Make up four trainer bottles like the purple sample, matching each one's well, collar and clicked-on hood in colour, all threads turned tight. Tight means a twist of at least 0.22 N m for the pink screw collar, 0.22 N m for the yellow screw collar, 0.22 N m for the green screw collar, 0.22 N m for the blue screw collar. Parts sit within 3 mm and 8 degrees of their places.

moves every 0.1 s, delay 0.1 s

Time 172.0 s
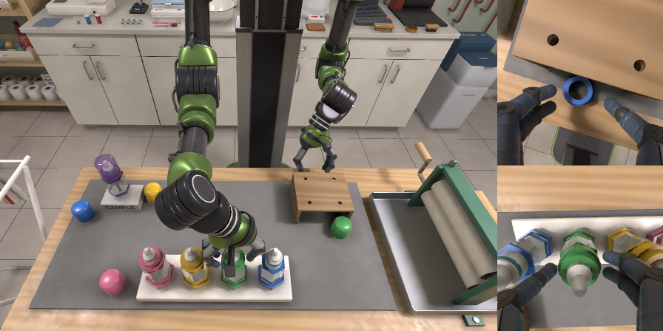C549 R492647308499600500403498474054t500464645i512535647m488534646e469589389 L553668390513594468403506478059t500539645i512463646m488463647e577636495

R501498503500487499500t500505500i500495500m500495500
R500499502500500500500t500502500i500498500m500499500
R500500501500523500500t500511498i500491499m500492499
R500500501500546500500t500520494i500485496m500486496
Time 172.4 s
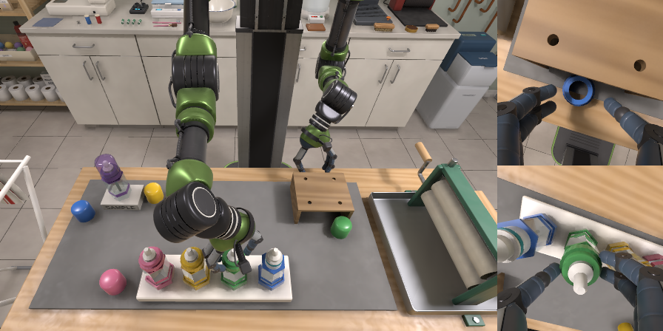C549 R493646308500600499409500459047t500468645i512532647m488531646e469588388 L553667390513594468403506478059t500539645i512463646m488463647e577636495

R500500501500564500500t500523492i500481495m500482495
R500500501500572499500t500520494i500483496m500484496
R500499501499575499500t500519495
R500499501499576499500t500517496i500484496m500485497
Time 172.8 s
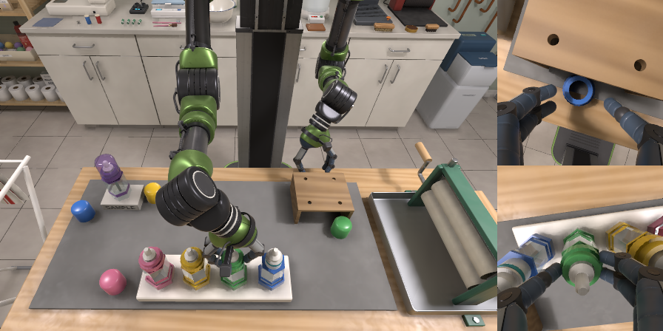C549 R492647308498600501403498523043t500470644i512531646m488530646e469604399 L553667390513594468403506478059t500539645i512463646m488463647e577636495

R500499501498577499500t500516496m500486497
R500499500498573499500i500485496
R500499500498553499500t500515496i500486497m500487497
R500499500498529500500t500511498i500490498m500491498
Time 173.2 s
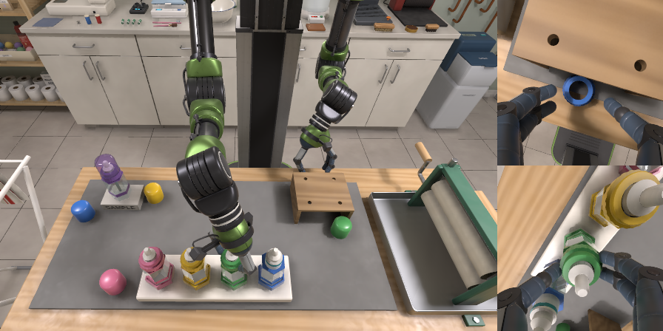C549 R492647308500600501449499586043t500470645i512531647m488529646e472612406 L553668390513594468403506478059t500539645i512463646m488463647e577636495

R500498500499509500500t500504499i500496499m500497499
R500498500499495500500t500499500i500501500m500501500
R500499501500474500500t500498500i500502500m500502500
R500499502500453501500t500497500i500503500m500503500
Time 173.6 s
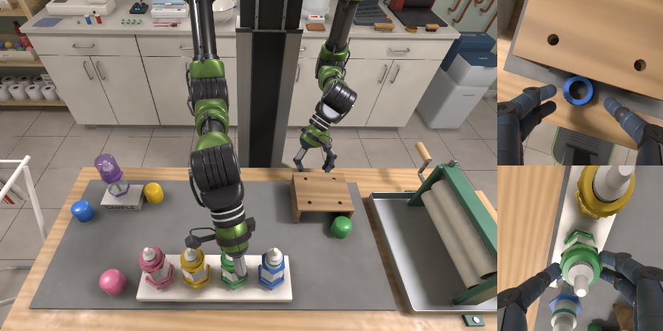C549 R492647308500600500460500591046t500468645i512532647m488531646e472612407 L553668390513594468403506478059t500539645i512463646m488463647e577636495

R500499502499437500500t500496500i500504500m500504500
R501499501499429500500t500495500i500504500m500505500
R501498501499426499500
R501498501500425499500
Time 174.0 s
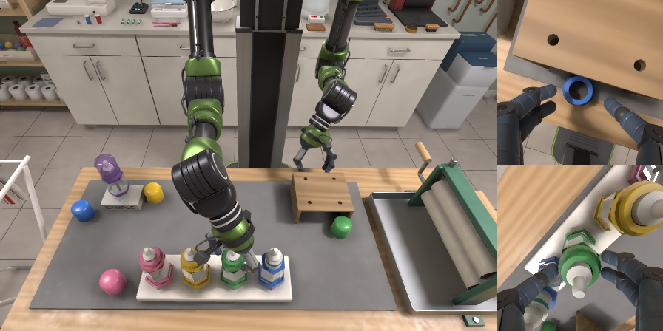C549 R492647308498600500418498557053t500464645i512535647m488534646e470608403 L553668390513594468403506478059t500539645i512463646m488463647e577636495

R501497501500426498500
R501497502501430498500t500503501i500497500m500497500
R501497503501447498500t500512501i500488500m500488500
R501498503500468499500
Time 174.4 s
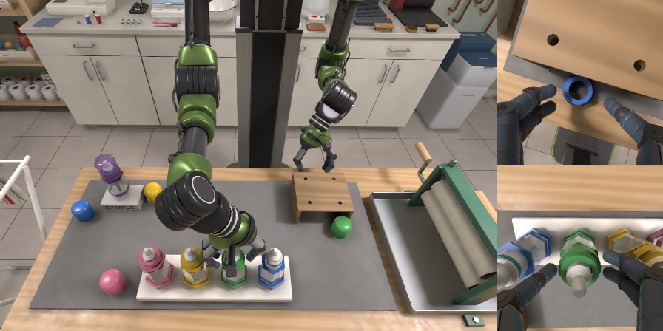C549 R492647308498600499402498480057t500463645i512536647m488536646e469593391 L553668390513594468403506478059t500539645i512463646m488463647e577636495

Rt500502500i500499500m500499500
R500500503500496500500t500508497i500495498m500495498
Rt500518493i500488496m500487496
Rt500524491i500482495m500481495
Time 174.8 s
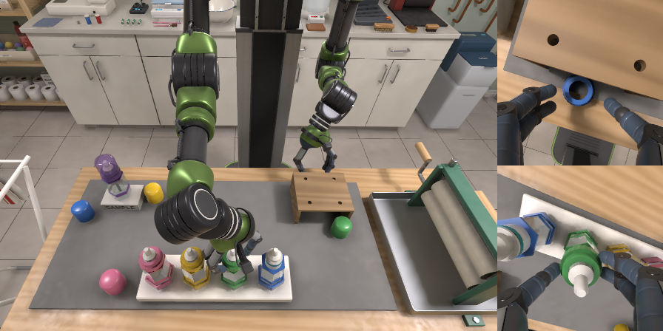C549 R493647308500600499411499454045t500469645i512531646m488531646e470585387 L553668390513594468403506478059t500539645i512463646m488463647e577636495

hold
Rt500523493i500480495m500479495
hold
hold
R500499501500519499500
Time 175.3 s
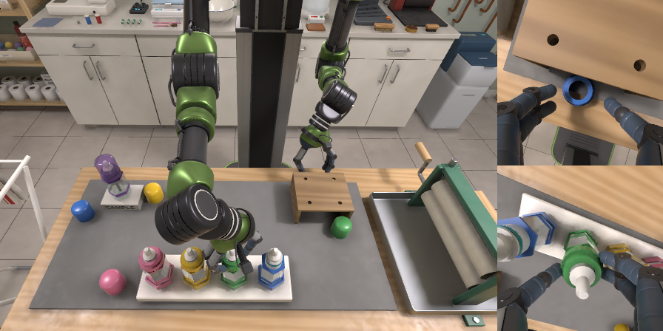C549 R493647308499600500411499455043t500471644i512530646m488531646e470585387 L553668390513594468403506478059t500539645i512463646m488463647e577636495

R500499501500537499500
R500499502500543499500
R500498502500539499500
R500498502500533499500
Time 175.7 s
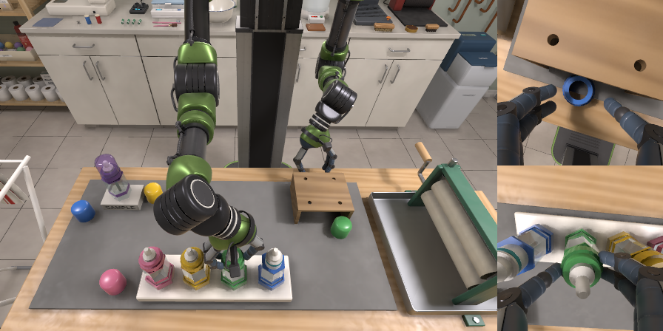C549 R493647308499600500401499486043t500471644i512530646m488531646e469593391 L553668390513594468403506478059t500539645i512463646m488463647e577636495

R500499501500530499500
R501499501499528500500
R501499501499528500500
R500499501499527500500
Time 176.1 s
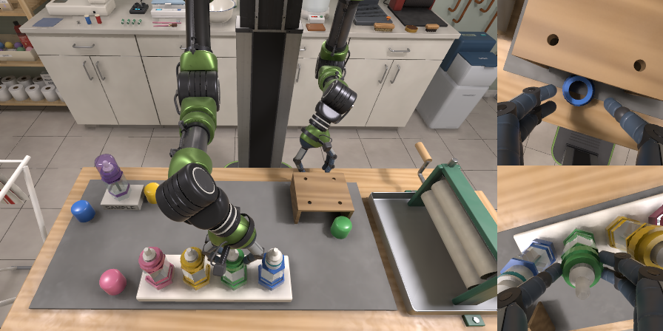C549 R493647308500600500402500519043t500471644i512530646m488531646e468601397 L553668390513594468403506478059t500539645i512463646m488463647e577636495

R500499501499527499500
R500499501500527499500
R500499501500528500500
R500499501500528500500
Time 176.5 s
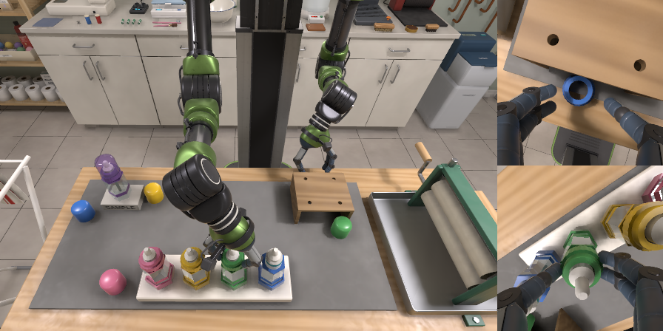C549 R492647308500600500414500551043t500471644i512530646m488531646e469607402 L553668390513594468403506478059t500539645i512463646m488463647e577636495

R500499501499528500500
R500499501499527500500
R500499501499527500500
R500499501500498500500
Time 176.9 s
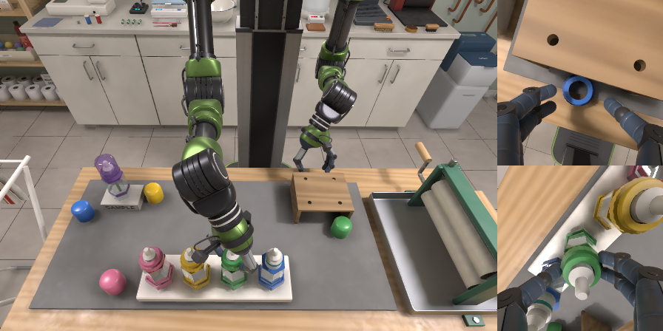C549 R492647308500600500432500573043t500471644i512530646m488531646e470610405 L553668390513594468403506478059t500539645i512463646m488463647e577636495

hold
hold
hold
hold
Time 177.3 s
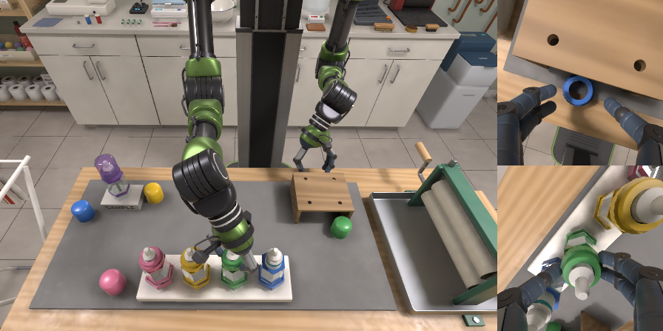C549 R493647308500600500426500568043t500470644i512530646m488531646e470609404 L553668390513594468403506478059t500539645i512463646m488463647e577636495

Rt500518495i500484496m500483496 L501507499
Rt500507499i500494499m500493499 L502515497
Rt500499500i500501500m500501500 L503520495
R500498501t500498500i500502500m500502500 L503521494t500496500i500504500m500504500
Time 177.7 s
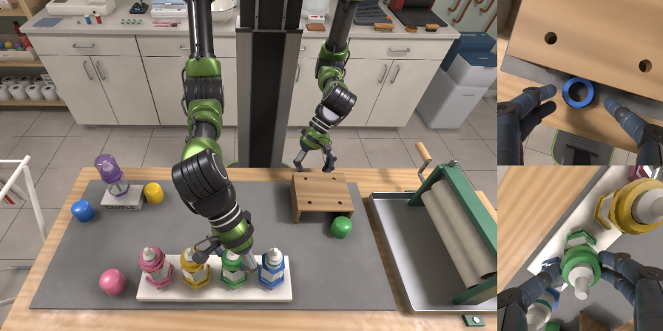C549 R492647308500600500426500567045t500469645i512530646m488531646e470609404 L554671389513594468403506478059t500539645i512463646m488463647e576636495

Rt500498500i500503500m500503500 L502518494t500489500i500511500m500511500
Rt500497500i500504500m500504500 L502514496t500494499i500505500m500505499
Rt500494500i500506500m500506500 L501509498t500498500m500502500
Rm500504500 Lt500499500i500501500m500502500
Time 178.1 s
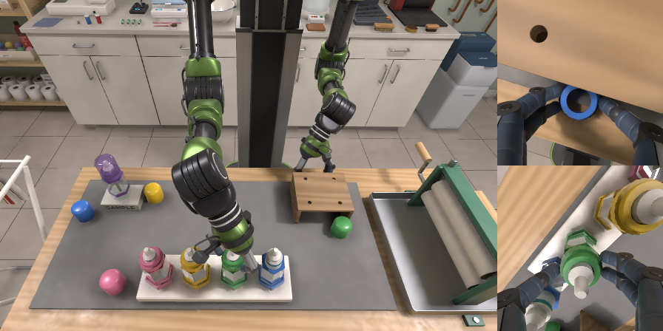C549 R493647308500600500426500567053t500465645i512535646m488535646e470609404 L554676387513594468403506478046t500532645i512469646m488469646e576636494

Lt500494500i500505500m500505500
Rm500501500
hold
hold
Lt500495499m500504499
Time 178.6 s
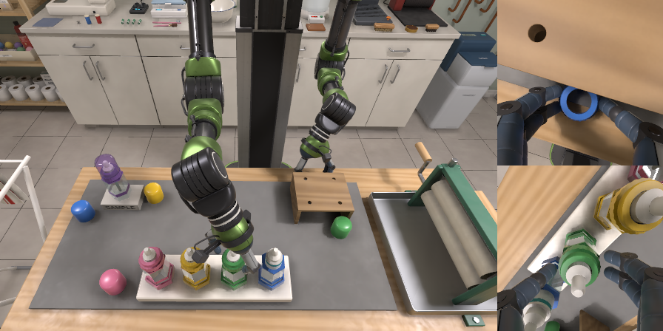C549 R492647308500600500426500567059t500462645i512538646m488538646e470609404 L554676387513594467403506478043t500531645i512470646m488470647e576636494

R500499501 Lt500494499i500505499m500505499
hold
R500499500 Lt500492499i500507499m500506499
hold
Lt500490498i500508499m500507498
hold
Lt500489497i500509498m500508498
Lt500488497i500510498m500509498
hold
R500493501 L501502502t500486497i500511498m500510498
R500483501 L501502505
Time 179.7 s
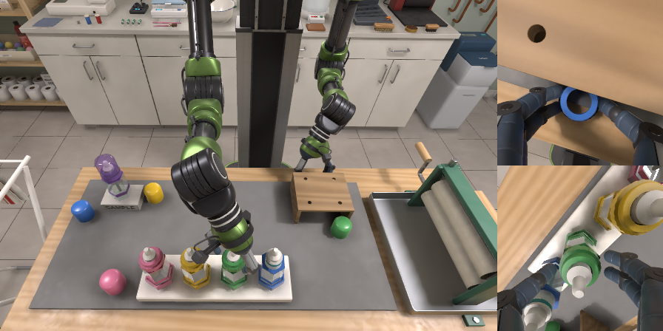C549 R492647308500600500426500567059t500462645i512538646m488538646e470609404 L554676387513594467403506478042t500530645i512470646m488471646e576636494

R499466501 L501499509t500485496i500512498m500512497
R495450501 L500495514
R483447501500503500500 L500482516t500483496i500513498m500513497
R464457500500506500500 L500463513
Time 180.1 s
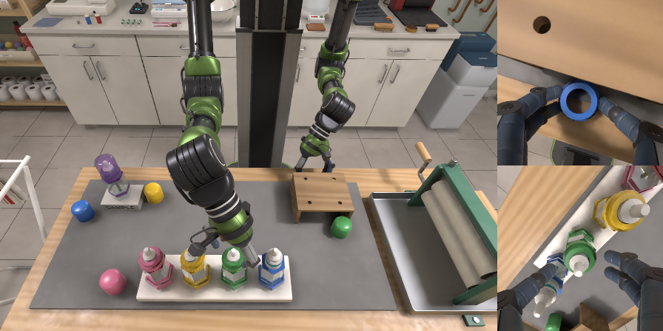C549 R491634308500600500426500568059t500462645i512538646m488538646e470606401 L554675390513594468403506478041t500530644i512471646m488471646e577635497

R445474498500510500500 L498445506t500482495i500514497m500515496
R430489497500512500500 L496434497500499500500
R421498496500514500500 L490436483501498500500t500481495i500516496m500517496
R417503496500515500500 L482447465501497500500t500480494m500517495
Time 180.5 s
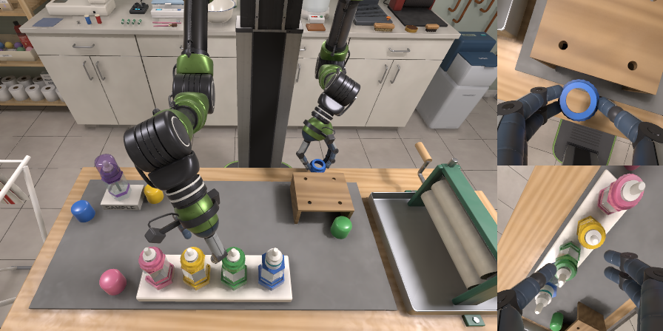C549 R472628306500600500435500576059t500462645i512538646m488538646e461605400 L553656390513594467403506478041t500529644i512471646m488471646e576637491

R416504496500515500500 L474459449501496500500i500517495m500518495
R416504496500515500500 L468468437500495500500t500479493i500518495m500519495
R416504496500515500500 L464472431500495500500
R415504497500515500500 L463474429500495500500
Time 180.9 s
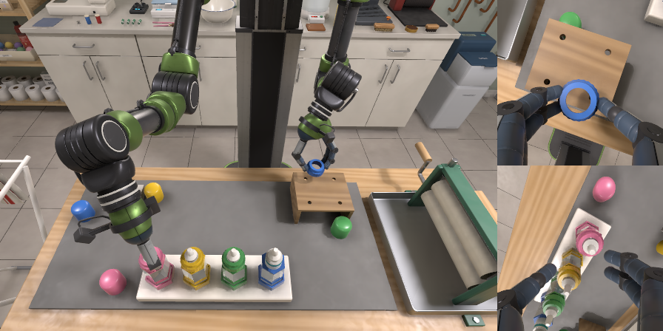C549 R445630304501600500448500586059t500462645i512538646m488538646e450603399 L545645372515594469404507473041t500529644i512471646m488471646e571638465

R421508497500514500500 L462475429500495500500
R431515498499512501500 L462475429499495500500
R449529499499509501500 L463475428499494500500
R469543500 L464475428499494500500
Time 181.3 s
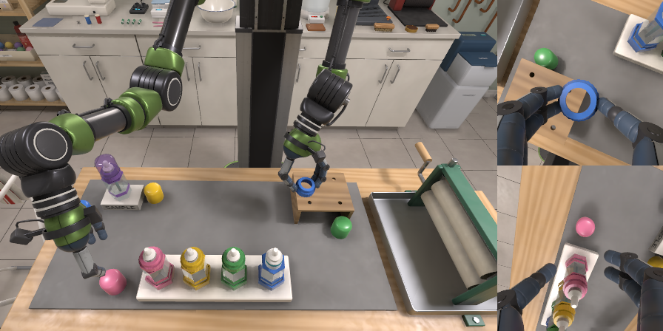C549 R422634302501600500461500592059t500462645i512538646m488538646e440600399 L533638349518594470406507468041t500529644i512471646m488471646e562632440

R486555500500503501500 L464476427499495501500
R496562501 L464476428499495501500
R500558501 L465478429499495501500
R501548502 L467482433499495500500
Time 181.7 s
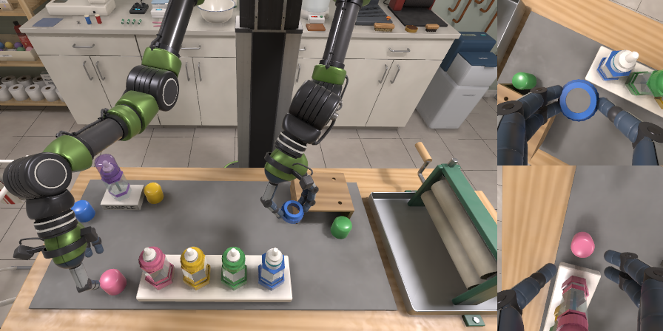C549 R418653302500600500463500593059t500462645i512538646m488538646e439602401 L521631325519594472408507462041t500529644i512471646m488471646e553619419

R501533502 L472495444498496500500
L480516461
R501507502 L489531477
L496536490499499501500
